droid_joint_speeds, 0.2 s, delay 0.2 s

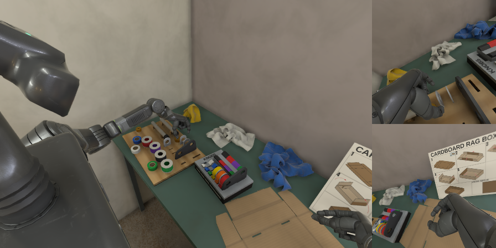R joints 30 45 -16 96 74 -68 49, 520 -236 210, -5 78 -62, 95 -14 -26, 3, tips 15 33 124, 16 60 125, 6 44 74, -10 40 66, -21 39 60. L joints 25 46 -11 76 64 -61 -3, 531 414 83, -1 -26 -97, -100 4 0, 37, tips 15 -11 124, 15 -83 126, 6 -43 74, -10 -40 66, -21 -39 60. Torso joints 379. Base. Camera 71 -235 741, 48 64 -60, 79 -61 -3

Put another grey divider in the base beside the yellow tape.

[0.00, 0.00, 0.00, 0.00, 0.00, 0.00, 0.00, 0.96, 0.000, 0.000, 0.000, 0.000, 0.000, 0.000, 0.000, 0.000, 0.000, 0.000, 0.000, 0.000, 0.000, 0.000, 0.000, -0.03, -0.07, -0.02, -0.12, 0.00, 0.11, -0.11, 0.67, 0.000, -0.005, 0.000, 0.000, 0.005, 0.000, 0.000, 0.001, 0.005, 0.000, -0.001, 0.009, -0.001, 0.006, 0.000, 0.000, 0.000, 0.000, 0.00]
